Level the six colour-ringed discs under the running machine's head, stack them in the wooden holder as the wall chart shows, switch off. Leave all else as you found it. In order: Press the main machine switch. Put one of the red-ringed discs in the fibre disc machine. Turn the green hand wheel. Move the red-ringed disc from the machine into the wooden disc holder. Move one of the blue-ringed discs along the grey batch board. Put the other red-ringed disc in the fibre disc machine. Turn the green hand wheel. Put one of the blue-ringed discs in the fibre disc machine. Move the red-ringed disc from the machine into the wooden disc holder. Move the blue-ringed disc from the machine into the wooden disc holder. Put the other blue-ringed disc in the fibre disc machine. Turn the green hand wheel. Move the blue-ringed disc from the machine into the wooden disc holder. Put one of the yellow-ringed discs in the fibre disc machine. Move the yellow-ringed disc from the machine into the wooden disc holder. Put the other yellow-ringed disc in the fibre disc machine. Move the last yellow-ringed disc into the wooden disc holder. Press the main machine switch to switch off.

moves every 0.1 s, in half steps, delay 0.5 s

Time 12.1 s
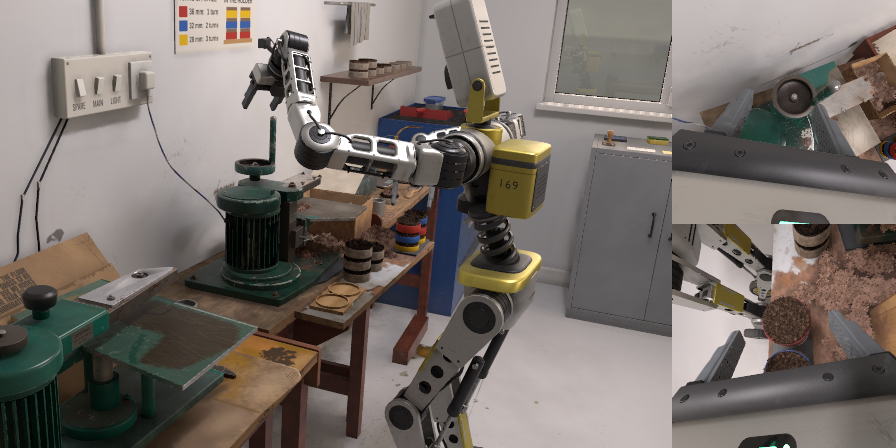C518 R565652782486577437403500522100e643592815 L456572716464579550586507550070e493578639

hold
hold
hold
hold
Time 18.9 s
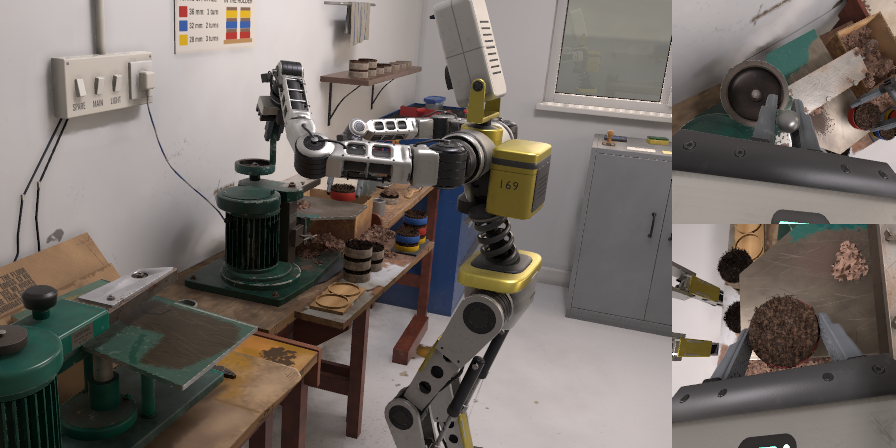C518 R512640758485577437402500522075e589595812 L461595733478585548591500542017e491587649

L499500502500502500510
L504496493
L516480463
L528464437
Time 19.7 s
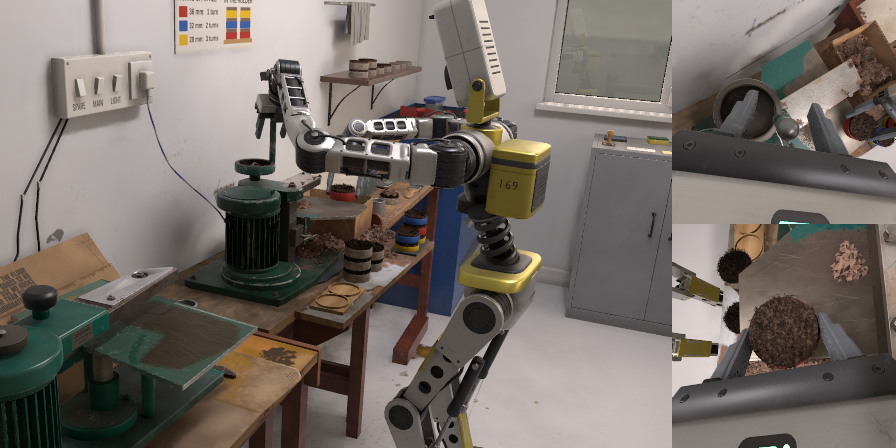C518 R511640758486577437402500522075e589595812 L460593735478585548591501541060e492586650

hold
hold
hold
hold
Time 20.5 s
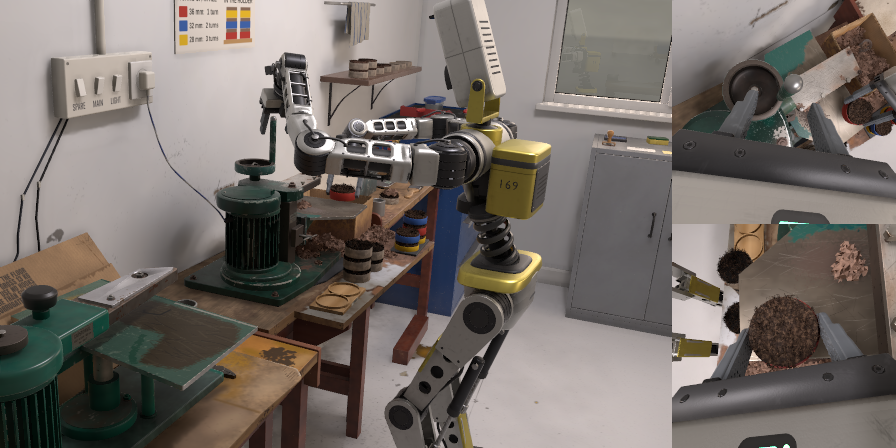C518 R511640758486577437402500522075e589595812 L463590729478585548591500541060e492585646

hold
hold
hold
hold
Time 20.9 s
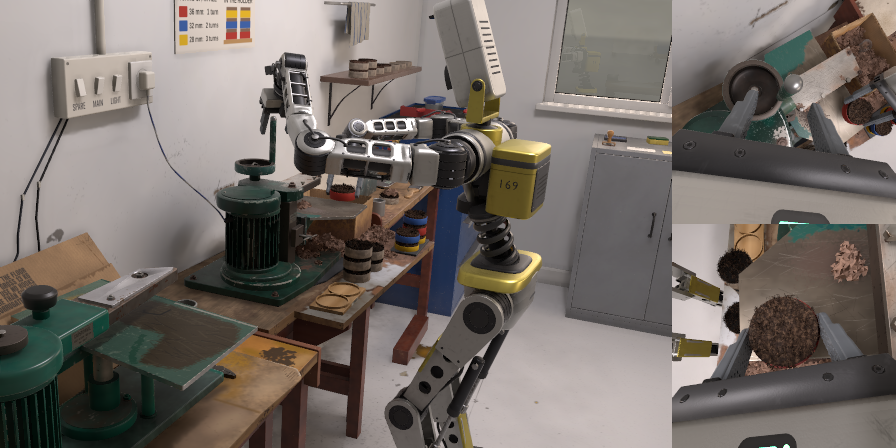C518 R511640758486577437402500522075e589595812 L463590729478585548591501541060e492585646

R500514500
R500528500e498504499
R500524500
R500512500500500500510
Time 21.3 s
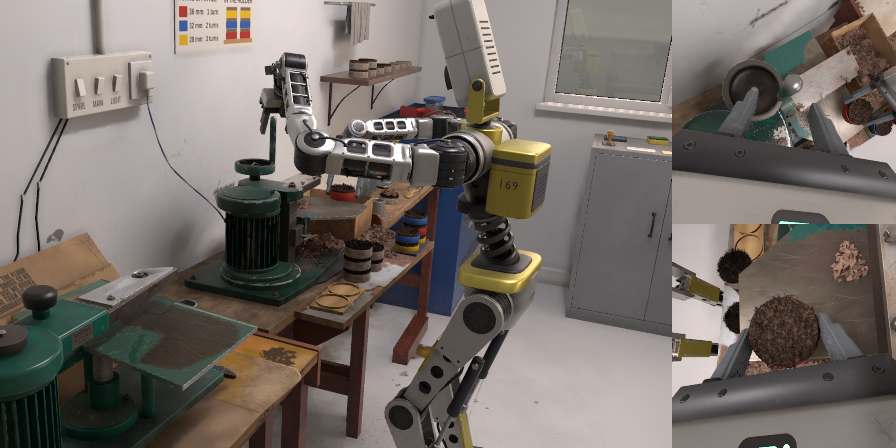C518 R511640758486577437402500522075e589595812 L463590729478585548591501541060e492585646

R500506500500500500509
hold
hold
R500500500497500501500
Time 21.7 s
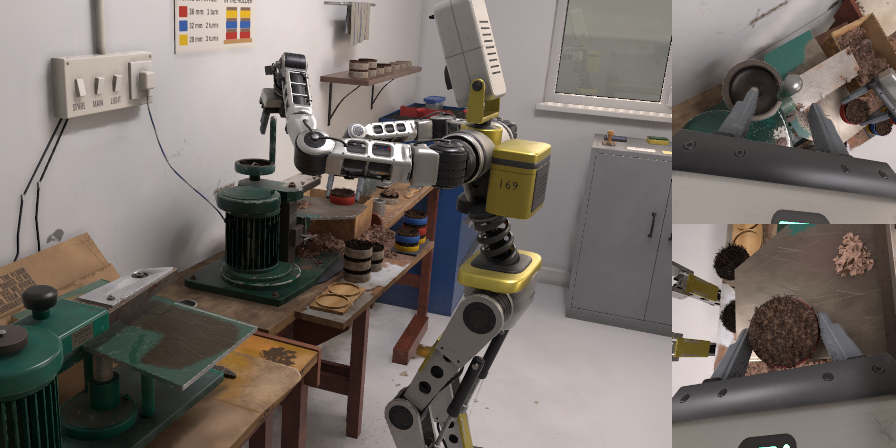C518 R511644758486576437402500522075e588596812 L463590729478585548591500541060e492585646

R501498498485500502500
R499496497471500505500
R498496499464500508500
R498498499463500510500
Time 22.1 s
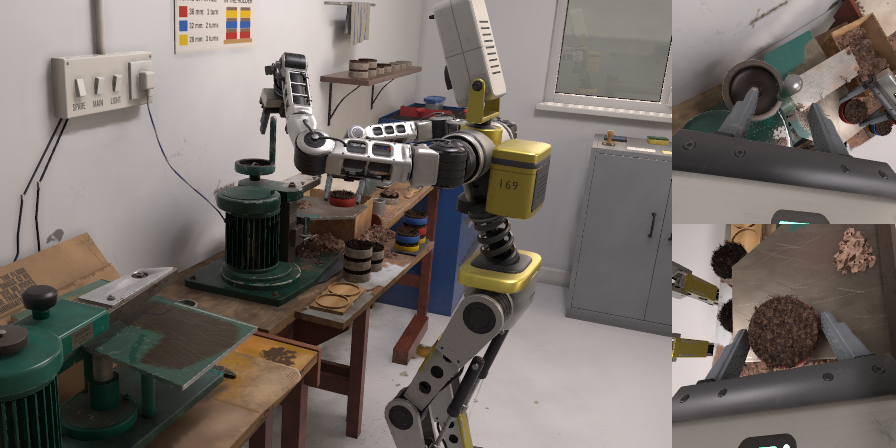C518 R511644758485576437402500522084e588596812 L463590729478585548591501541060e492585646

R499498497463500510500
R499498497463500510500
R499500497462500507500
R499500497462500507500
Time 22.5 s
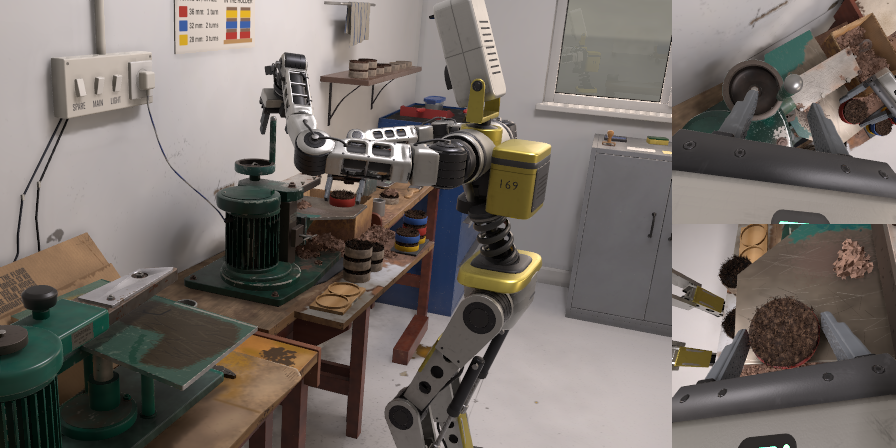C518 R511644758483563424402500522084e591602812 L463590729478585548591500541060e492585646

R499498497463500510500e505558477
R499498497463500510500e503566469
R499502497464500508500e499566464
R497500498467502507500e496560462
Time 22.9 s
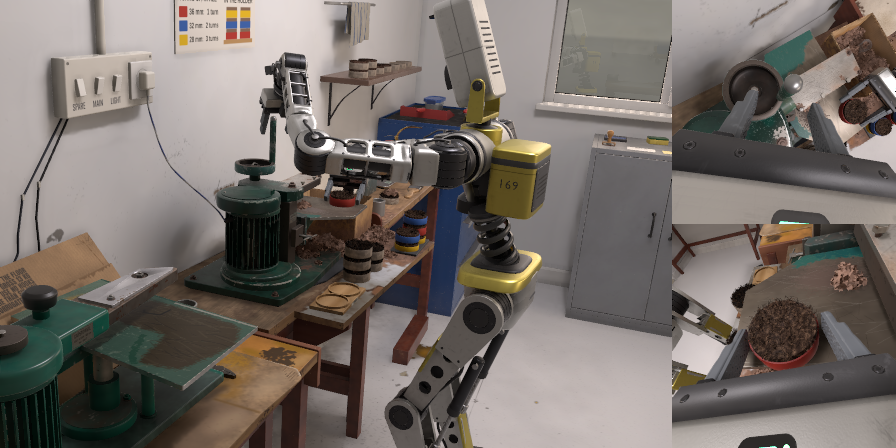C518 R511644757480538410402500522084e593612811 L463590729478585548591500541060e492585646

R488500500479506503500
R475500503493510500500e490520482
R453500510499518502500e484520480
R436502519500526500500e481516481
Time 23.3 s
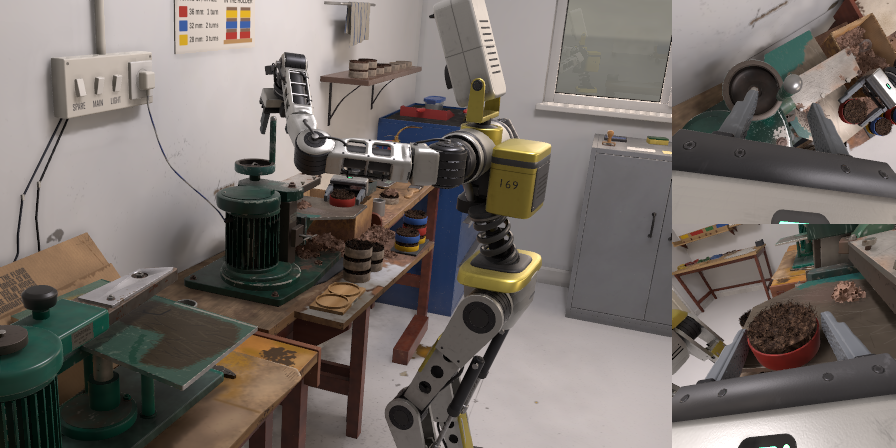C518 R511643757478510403402499522084e594625804 L463590729478585548591501541060e492585645

R430500524500528500500
R431498527500530500500
R433500531500530500500
R435500535500530500500
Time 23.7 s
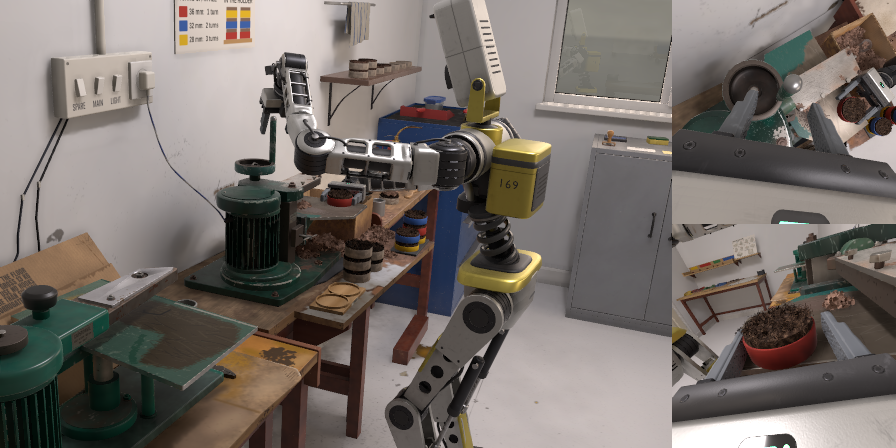C518 R507643757472500404404500528084e593631800 L463590729478585548591501541060e492585645

R437500540501530498500
R447500535501524498500
R494500501500502500500
R544500464500480500500
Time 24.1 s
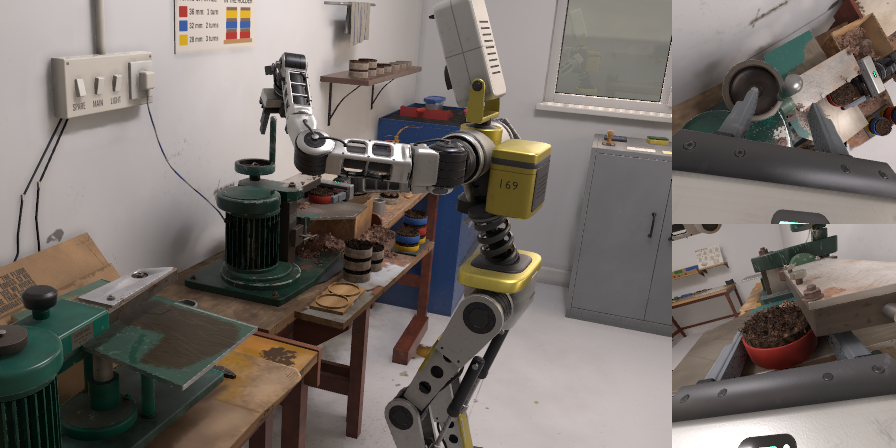C518 R490643764450499413413500550084e587633796 L463590729478585548591501541060e492585646

R569500451500470500500e528504515
R573500452500466500500e524500515
R575502460500466500500e521500511
R577500464500466500500
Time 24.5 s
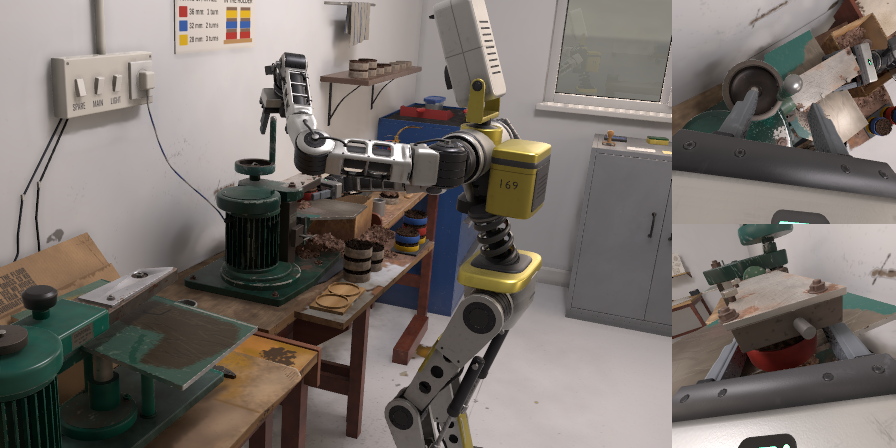C518 R481643769439500421421500561084e584632794 L463590729478585548591500541060e492585646

R579498469500468500500
R572496480502472501516
R548474514508484498500
R527454548514494497500 L507502500498500499540
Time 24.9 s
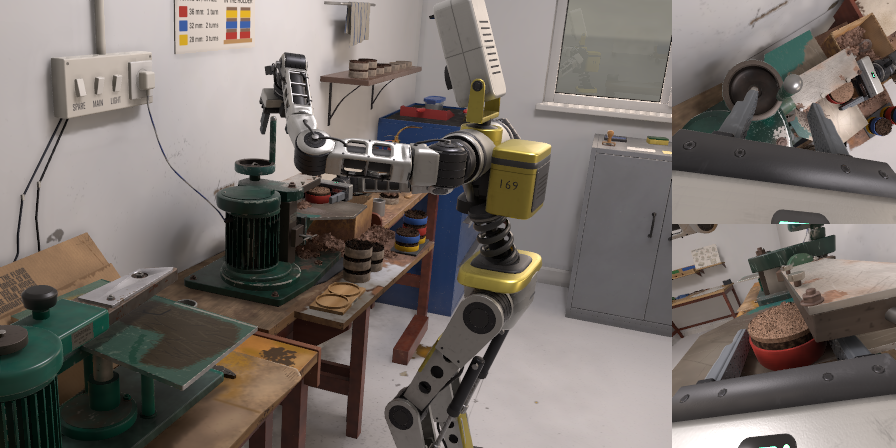C518 R497643759459500409409500541084e589633797 L463590729478585548591500541060e492585646

R540464561518498497500 L541512495495506497500
R564492560519500496500 L577526490492512497500e501510477
R578506557518500495500 L595532489489516498500
R580510553517500496500e575466531 L594534494489516498500
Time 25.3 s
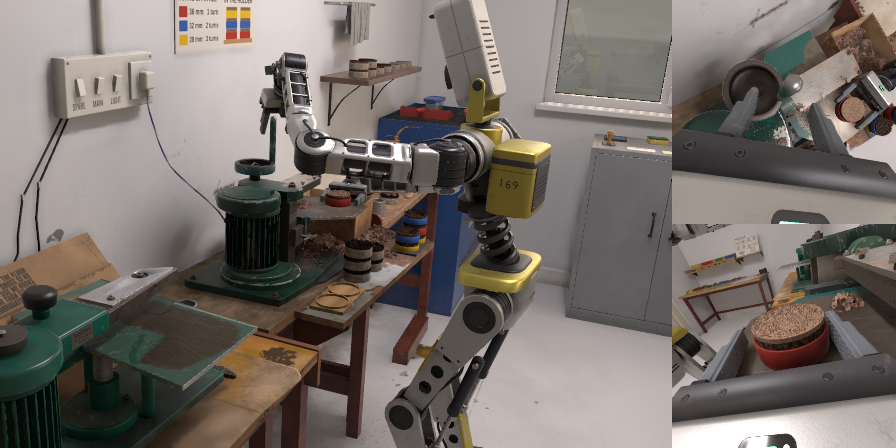C518 R511641756477503403403500523100e595632801 L463590729478585548591500541060e492585646

R581512552518500497500 L589542505488516497500
R583514553518500495500 L584548518488518497500
R582512554518498495500 L573552537488518497500
R580514553518498495500 L560556550488518497500
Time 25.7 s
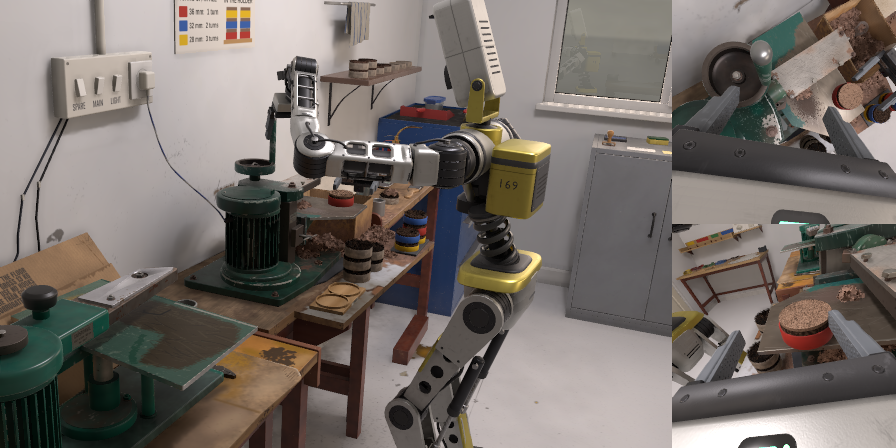C518 R524637769478517404403500522100e607624809 L477595727483587545594501534100e492587642

R580514553518500497500 L550558560488518497500
R581514552518500497500 L541558566490516496500
R580520553518498495500 L537560569490514496500
R576528556518498495500 L534560569489516498500
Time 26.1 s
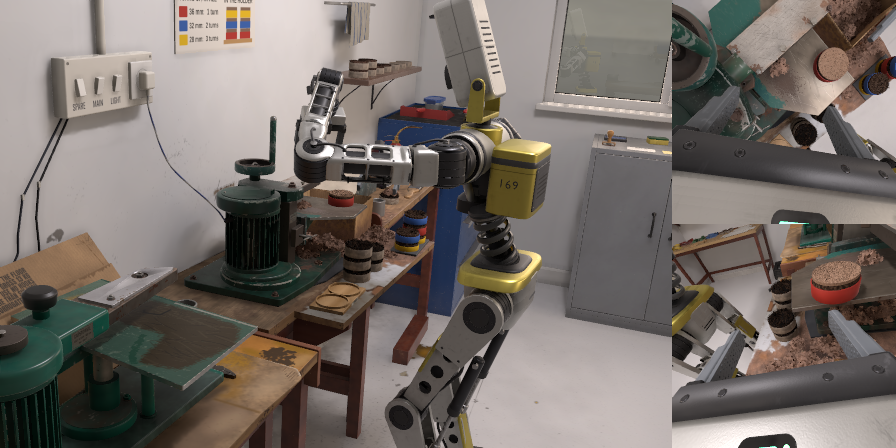C518 R542640781479531407403500522100e623616814 L495605731490591539598502521100e491590648

R572536558517500496500 L534558569491516499500
R567538552517500496500 L533554564491514499500
R542524531 L519532538494508498500
R512508510504500498500 L506510513
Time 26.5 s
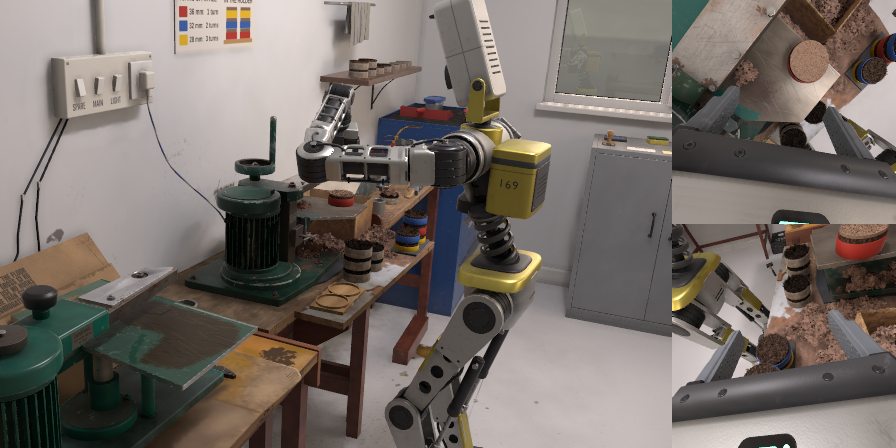C518 R560644793480544413403500522100e637606814 L505618745496595532600501509100e493594663

hold
hold
R500500500
hold
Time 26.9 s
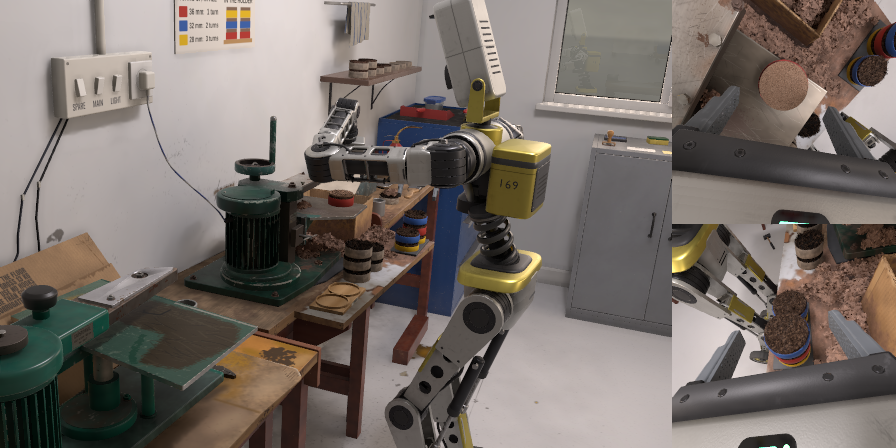C518 R573650803481554418403499522100e644600814 L512629758500597525600500499100e498597676

hold
hold
hold
hold
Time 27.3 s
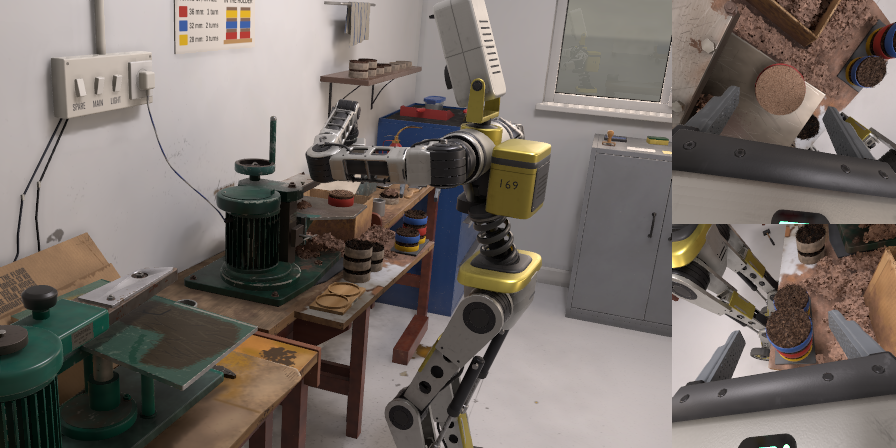C518 R573651803481555418403500522100e643600814 L512629758500597526600500499100e498597676

hold
hold
hold
hold
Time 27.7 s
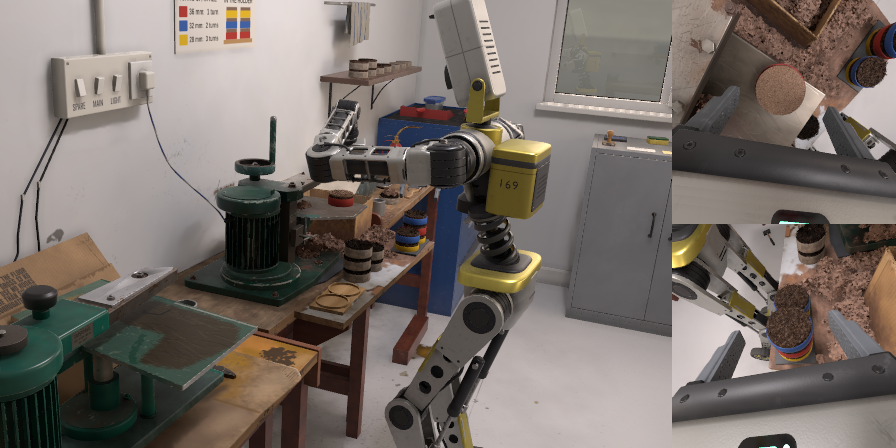C518 R573651803481555418403500522100e644600814 L512629758500597526600500499100e498597676

hold
hold
hold
hold
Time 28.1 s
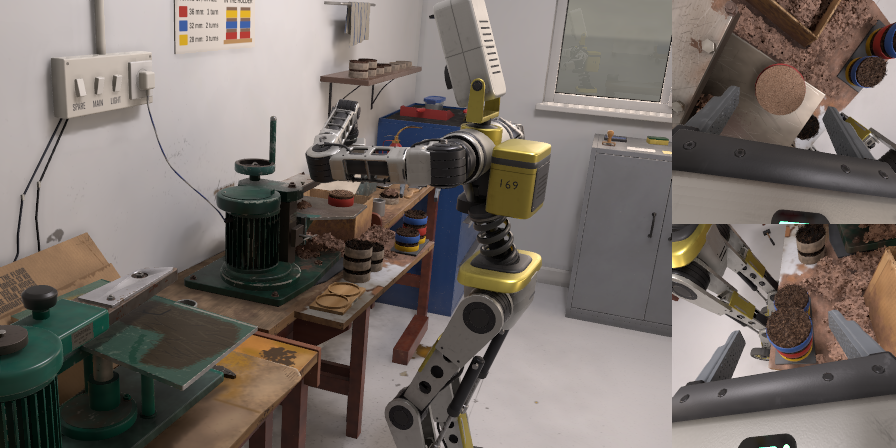C518 R573651803481555418403500522100e643600814 L512629758500597526600500499100e498597676

hold
hold
hold
hold
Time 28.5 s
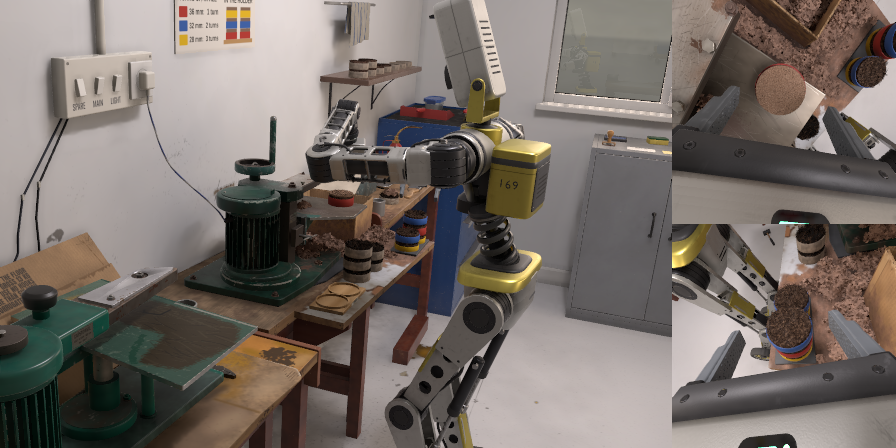C518 R573651803481555418403500522100e643600814 L512629758500597526600500499100e498597676

hold
hold
hold
R496526483 L495524508
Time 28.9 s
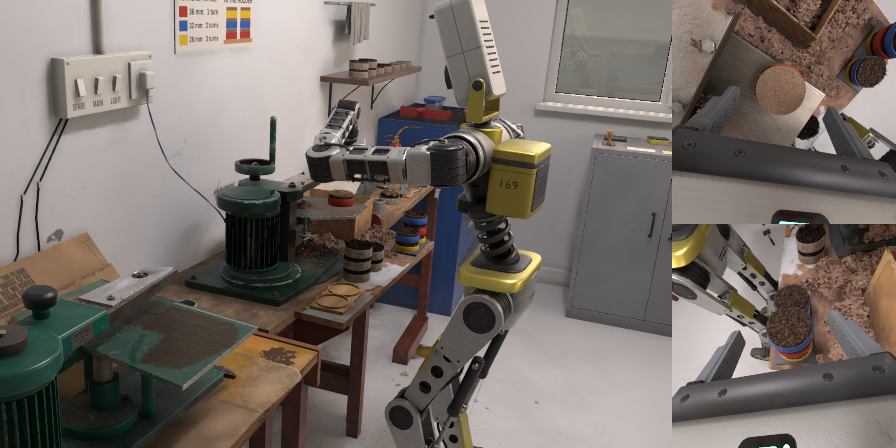C518 R573651803481555418403500522100e643600814 L512629758500597526600500499100e498597676

R492552469 L492550516
R491560466 L495558511
R493552470 L500552504
R496538476 L500540500
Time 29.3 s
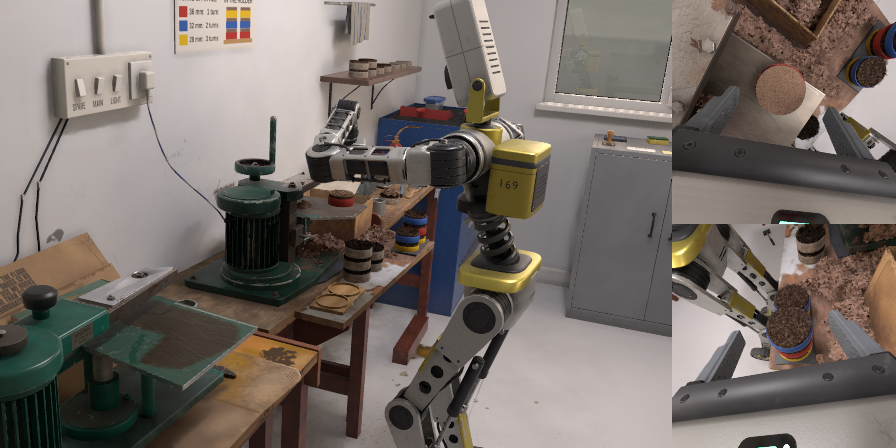C518 R573651803481555418403500522100e643600814 L512629758500597526600500499100e498597676

R497526486 L500524500
R497512493 L500512500
hold
hold
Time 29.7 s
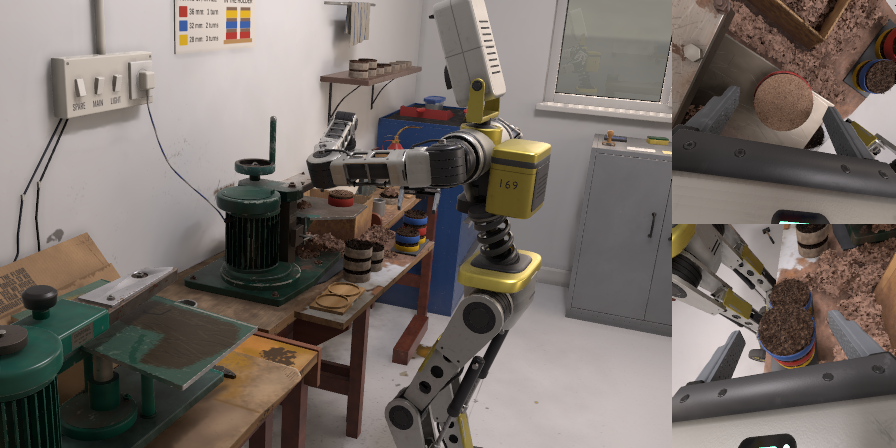C518 R571662796481554418403500522100e642605813 L510640760501597526600500499100e499603677

R500500500500500500471 L500500500500500500471
hold
hold
L500500500500500500494
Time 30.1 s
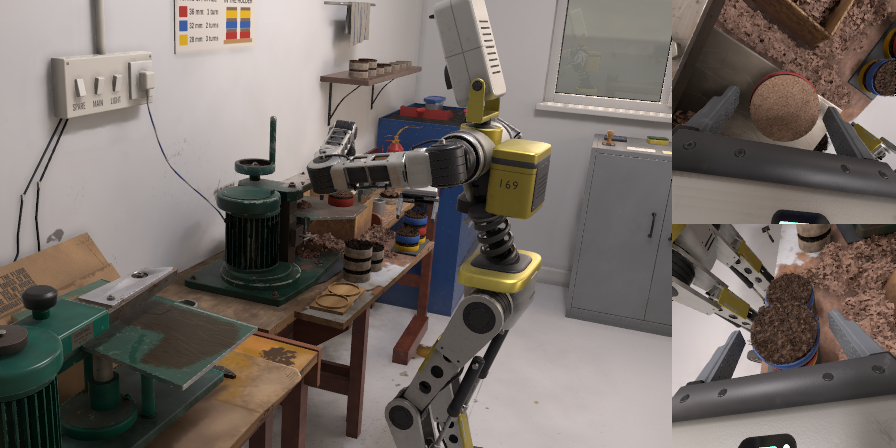C518 R571666794481554418403500522100e642606813 L510644760500597526600500499100e500605676

R502496501 L501496498e497490498
R502484501500500500494 L500484496500502500500
R497472493 L500472486500504500500
R486472465 L502470452500514500500
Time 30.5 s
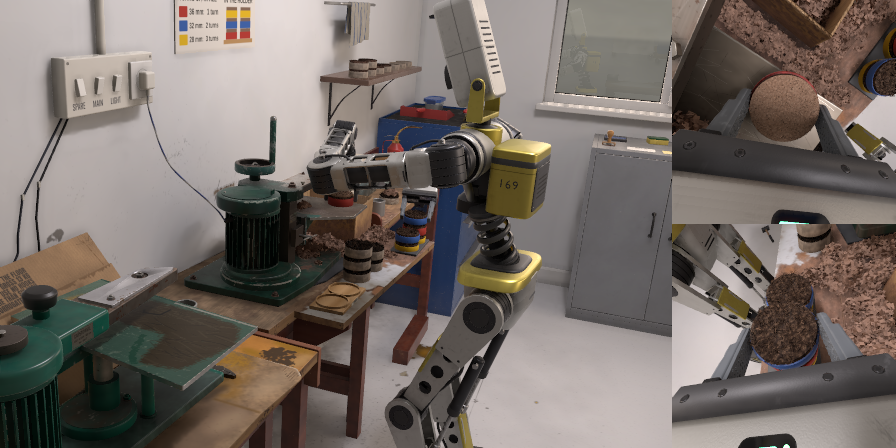C518 R571666794481554418403500522074e642606813 L510644760500597526600500499075e500605676

R475478435 L505474418500524500500
R468490416 L505486399500526500500
R468500416 L507500396500528500500
R479502447 L507506396498530499500
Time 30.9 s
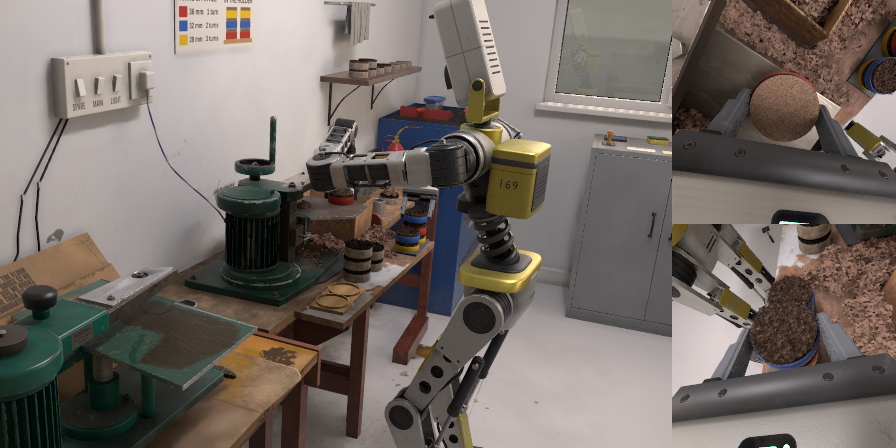C518 R571662794481554418403500522074e643604813 L511641759501597526600500497075e498602675

L506506394498530499500
L506510394498528499500
R502500501 L507514396498526499500
L507520396500524500500
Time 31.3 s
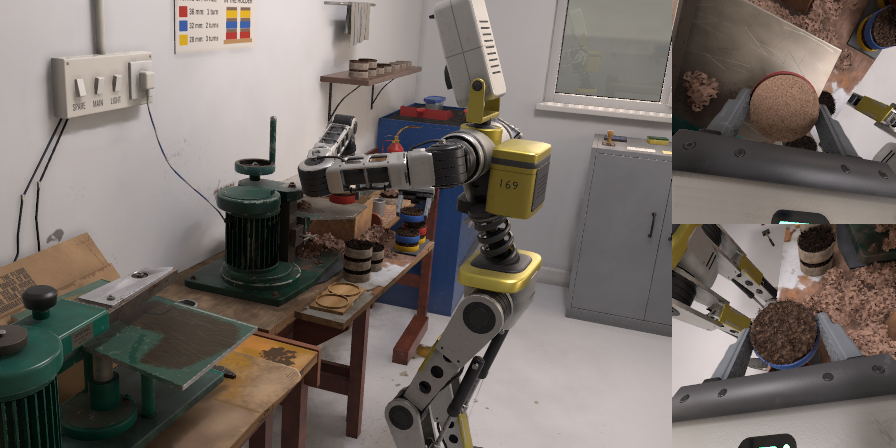C518 R565660777482555418403500522074e642605813 L512637739505596526598501478075e494604657

L506524397500524500500
L507532400498522499500
L505540406498522499500
L505562425498520499500e543492418
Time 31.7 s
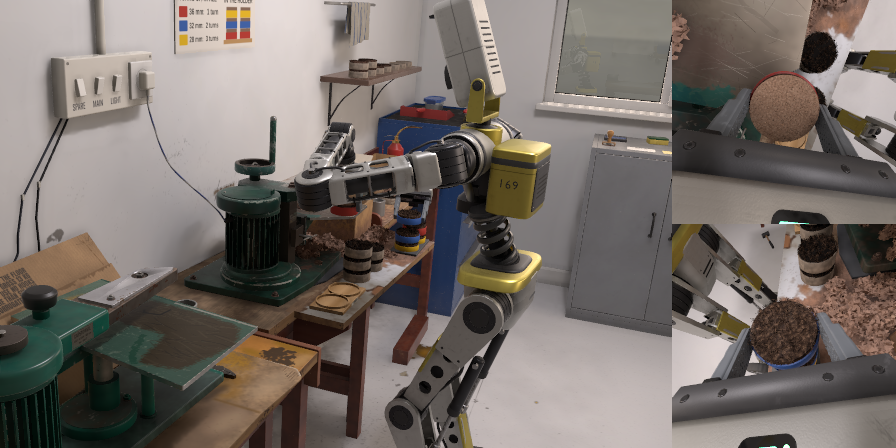C518 R564660775481554418403500522074e642606813 L513639715511597524591500458075e494606634

L503582447500518500500
L502594468500516500500
L500594478500514500500
L500558488500508500500
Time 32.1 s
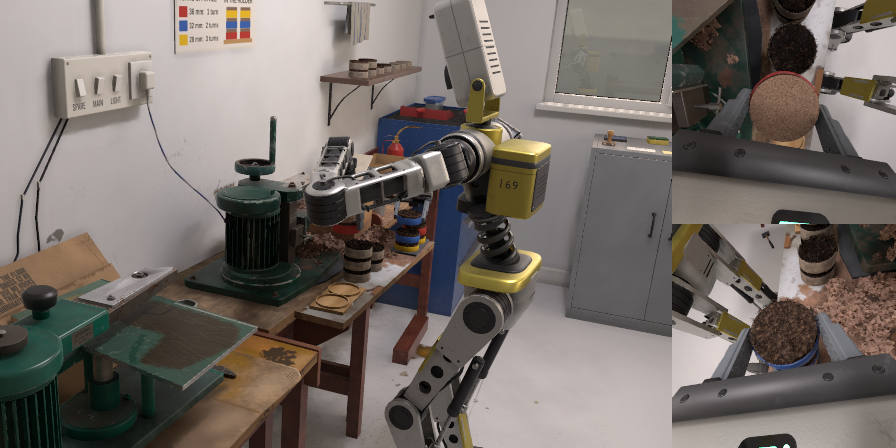C518 R564660775481554418403500522074e642606813 L514646693515597521582500443075e503605611

L500518496
L500500500499500502500
hold
hold
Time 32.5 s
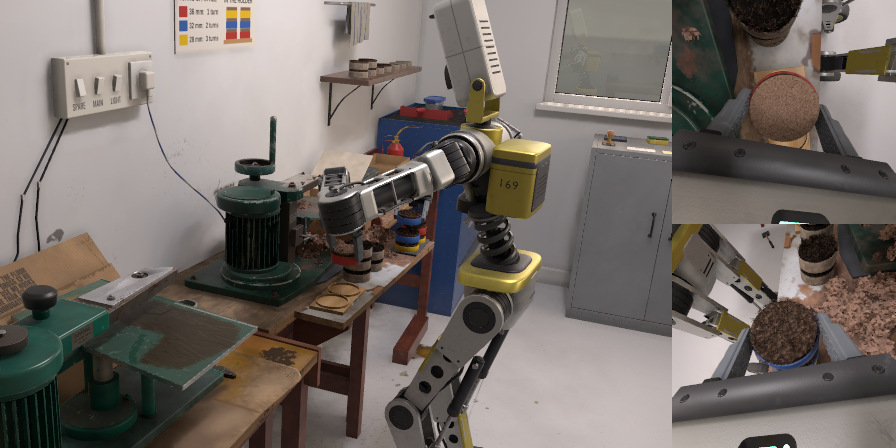C518 R564660775481555418403500522074e642606813 L515666685518596519574500433075e509608602

hold
hold
hold
hold
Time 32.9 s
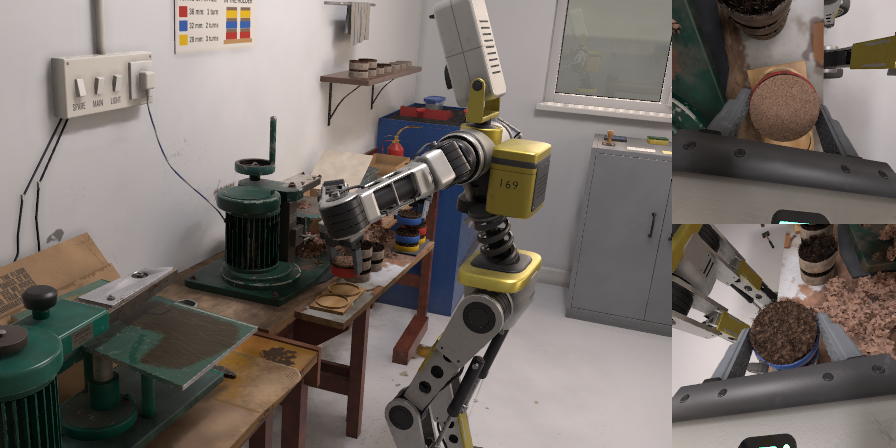C518 R564660775481554418403500522074e642606813 L515668684517597519573500432075e509609602

hold
hold
hold
hold
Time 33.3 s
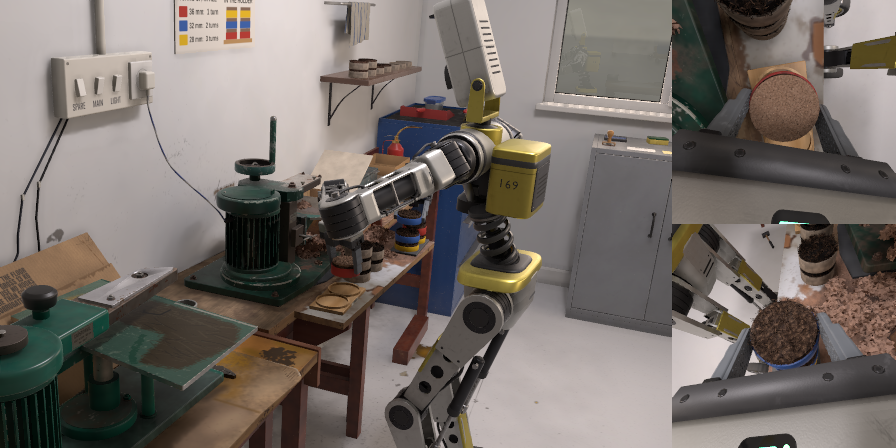C518 R564660775481554418403500522074e642606813 L515668684517597519573500432075e509609602

hold
hold
hold
hold
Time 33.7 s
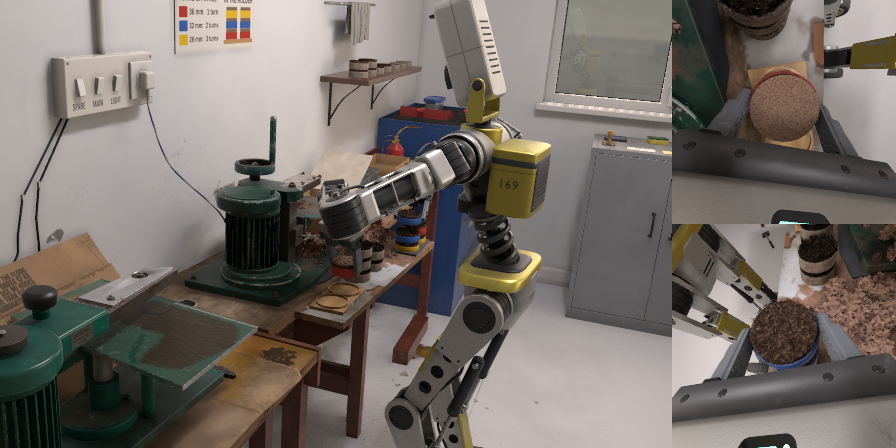C518 R564660775481554418403500522074e642606813 L515668684517597519573500432075e509609602

hold
hold
hold
hold
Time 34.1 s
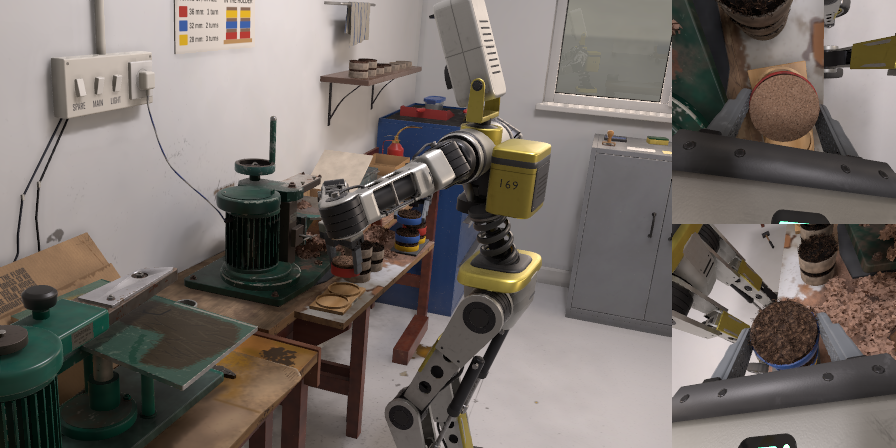C518 R564660775481554418403500522074e642606813 L515668684517597519573500432075e509609602

hold
hold
hold
hold
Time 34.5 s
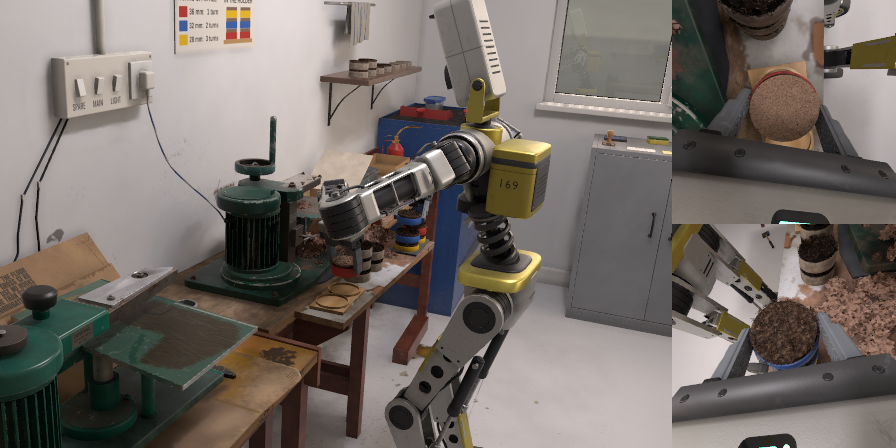C518 R564660775481554418403500522074e642606813 L515668684517597519573500432075e509609602

hold
R500512500 L500522500
R500522500e492504502 L500546500
R500526500 L502554501
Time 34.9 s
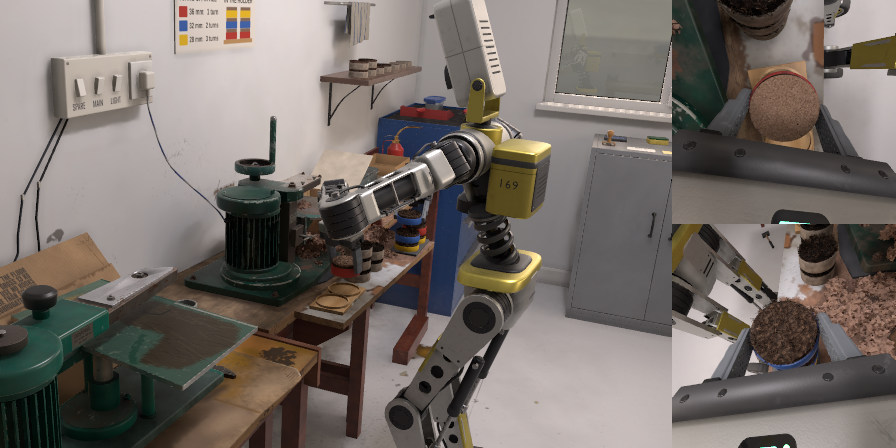C518 R564660775481554418403500522074e642606813 L515668684517597519573500432075e509609602

R499524502 L501550503
R500520500 L500534500
R500510500 L500516500
R500504500
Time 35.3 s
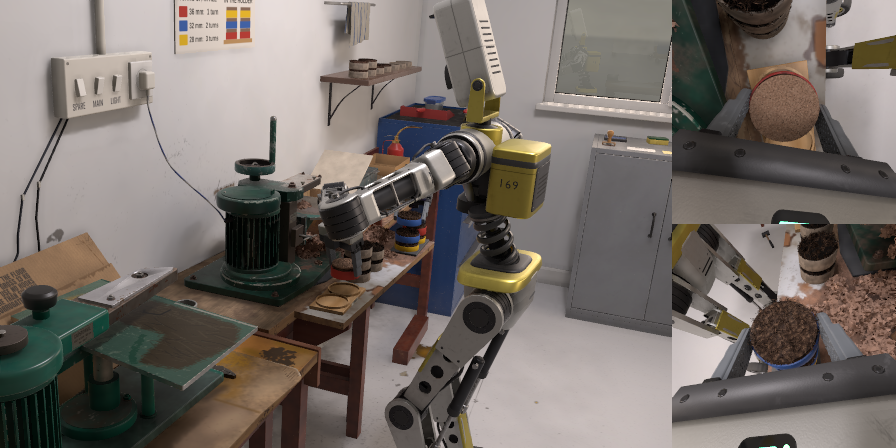C518 R564663775482554418402500522074e641607813 L515673684518597519574500432075e510610603

hold
L500500500
hold
hold
